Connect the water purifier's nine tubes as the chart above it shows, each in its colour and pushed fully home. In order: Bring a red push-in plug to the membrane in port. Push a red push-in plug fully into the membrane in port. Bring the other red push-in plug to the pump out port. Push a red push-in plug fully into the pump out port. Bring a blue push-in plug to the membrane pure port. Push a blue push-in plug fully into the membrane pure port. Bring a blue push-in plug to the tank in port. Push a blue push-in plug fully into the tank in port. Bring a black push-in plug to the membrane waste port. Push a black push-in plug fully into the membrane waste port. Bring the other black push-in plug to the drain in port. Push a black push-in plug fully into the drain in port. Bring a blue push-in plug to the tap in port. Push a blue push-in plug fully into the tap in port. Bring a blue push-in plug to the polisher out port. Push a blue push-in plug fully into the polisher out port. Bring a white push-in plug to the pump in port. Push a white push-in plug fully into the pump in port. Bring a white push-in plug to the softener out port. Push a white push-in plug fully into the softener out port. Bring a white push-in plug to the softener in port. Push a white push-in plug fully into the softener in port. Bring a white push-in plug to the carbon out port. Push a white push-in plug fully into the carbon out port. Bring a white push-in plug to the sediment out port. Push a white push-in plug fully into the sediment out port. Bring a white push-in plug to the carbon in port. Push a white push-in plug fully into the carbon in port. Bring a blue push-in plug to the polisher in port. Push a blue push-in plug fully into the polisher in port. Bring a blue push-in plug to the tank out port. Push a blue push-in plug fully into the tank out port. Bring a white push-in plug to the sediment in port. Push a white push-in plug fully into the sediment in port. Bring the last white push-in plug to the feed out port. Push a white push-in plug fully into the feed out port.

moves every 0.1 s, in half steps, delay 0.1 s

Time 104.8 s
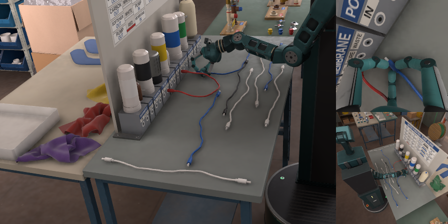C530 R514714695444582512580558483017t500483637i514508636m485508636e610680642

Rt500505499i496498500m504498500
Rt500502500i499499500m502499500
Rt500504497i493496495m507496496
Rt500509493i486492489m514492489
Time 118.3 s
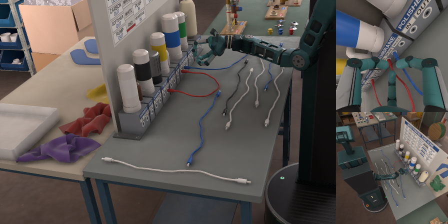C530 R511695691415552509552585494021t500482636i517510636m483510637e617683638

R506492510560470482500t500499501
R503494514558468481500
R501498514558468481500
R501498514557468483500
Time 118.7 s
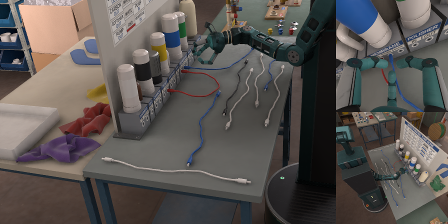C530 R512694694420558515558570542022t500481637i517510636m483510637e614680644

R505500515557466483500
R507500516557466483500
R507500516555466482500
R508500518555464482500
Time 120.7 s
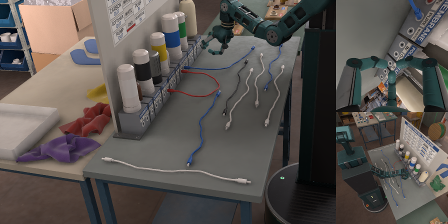C530 R525695718432569527434427521022t500481637i517510636m483510637e597664661

R538508506532456458500
R542510504531458456500
R544510501529458452500
R546510497527460451500
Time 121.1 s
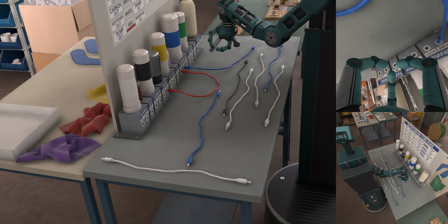C530 R534698719448581526415451481022t500481637i517510636m483510637e595664659

R548508494523460449500
R550508490523462446500
R551504488521462445500
R551504484521464445500
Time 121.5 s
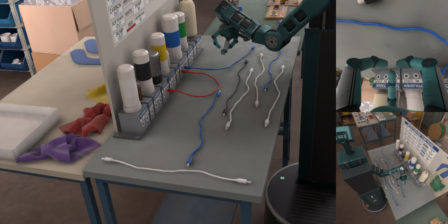C530 R545699718473592529414491450022t500481637i517510636m483510637e594666655

R550504483519466444500
R551504481519466444500
R550504483519466444500
R550504483519466444500
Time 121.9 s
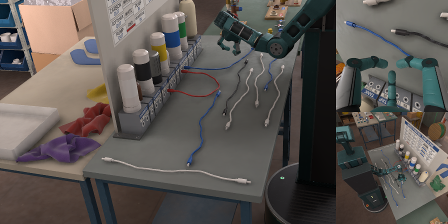C530 R557700715503592539434531431022t500481637i517510636m483510637e596671647

R544504484517470452500
R533502487513476463500
R521502492508484475500
hold
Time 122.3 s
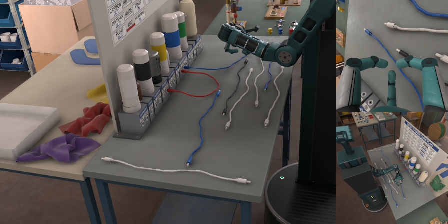C530 R566700712523583551463556425022t500481637i517510636m483510637e602677639

hold
hold
R502500501
B499500500
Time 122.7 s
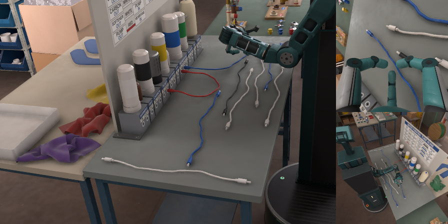C530 R566700712524582552466557425022t500481637i517510636m483510637e603678638

B491500501
B476500504
B461500506
B450500508
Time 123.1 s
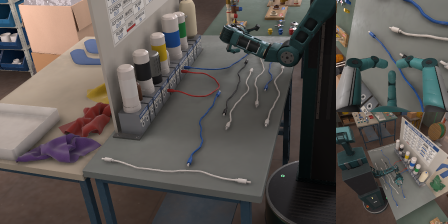C530 R568700716524582553466558426022t500481637i517510636m483510637e605678642

B446499509
B450499509
B460500506
B475500502
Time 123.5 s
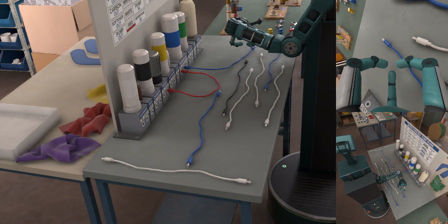C530 R574701737522582552468557424022t500481637i517510636m483510637e612678661

hold
hold
hold
hold
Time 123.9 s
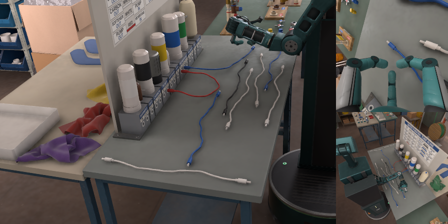C530 R575700739522582553468557424022t500481637i517510636m483510637e614678667

hold
R513508517500502500500
R523516528500506500500
R530524532500506500500
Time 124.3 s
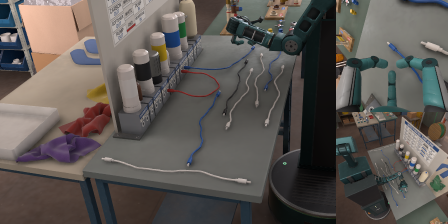C530 R577701742523582552467557425022t500481637i517510636m483510637e614678667

R532530536500506500500
R531536535500506500500
R525538529500506500500
R518534517
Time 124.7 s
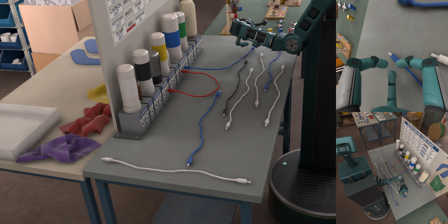C530 R583708749526582551464557426022t500481637i517510636m483510637e616678670

R508528510
R504524505
R503522502502502501500
R502514501
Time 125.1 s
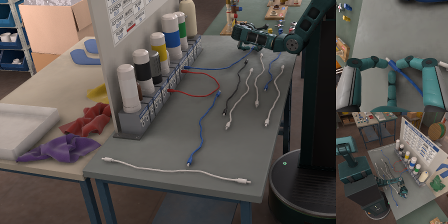C530 R585714751526582551463557427022t500481637i517510636m483510637e617679671

hold
Ri500500501
R500510500498500499500
hold
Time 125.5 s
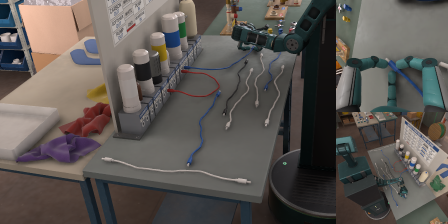C530 R585714751526582551462557427021t500481637i516509636m484509636e617678671

hold
Ri500500501m500500501
Rt500503500i498499501m502499501
Rt500505500i496498501m504498501
Rt500505500i496498500m504498500
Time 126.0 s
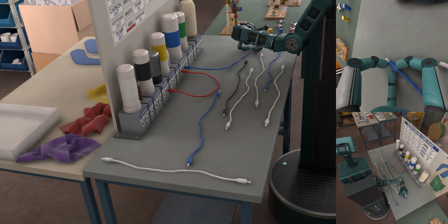C530 R585714751526582551462557427019t500482637i516509636m484509637e617678671

Rt500505500i496498500m504497500
Rt500502498i496498497m504498497
hold
R502508501m504498496
R502490501i495497496m505497496
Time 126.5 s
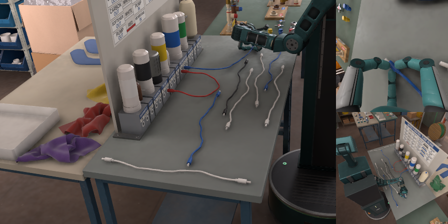C530 R585714751526582551462557427013t500487635i513508636m487508637e617678671

R502472501
R500458500t500501500i494497496m506497496
R501460498t500501499i493496495m507496495
R501474498t500502499
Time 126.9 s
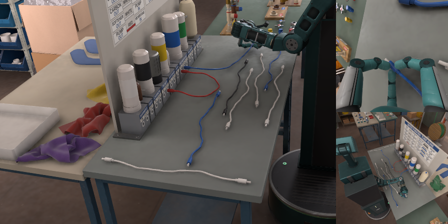C530 R585709751526582551462557427013t500487635i513508636m487508636e617678671

R500490500i492496494m508496494
Ri491495494m509495494
Rt500502499i490495493m510495493
Ri489495492m511495492
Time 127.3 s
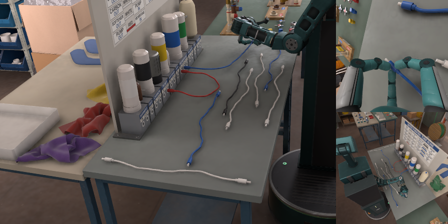C530 R585706751526582551462557427012t500488634i513508636m487508636e617678671

Rt500502499i489494492m511494492
Ri488494491m512494491
Rt500502500i487494490m513494490
Ri486493490m514493490
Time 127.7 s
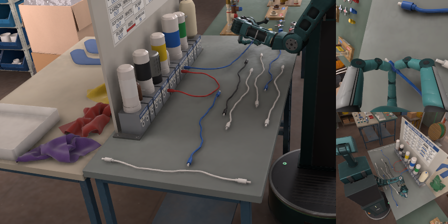C530 R585706751526582551462557427011t500489633i513508636m487508636e617678671

Rt500503500i486493489m514493489
R493496500502494501500t500503499i485493488m515493488
R478488501505484499500t500504498i484492487m516493487
R462484501510472499500i484492486m516492486
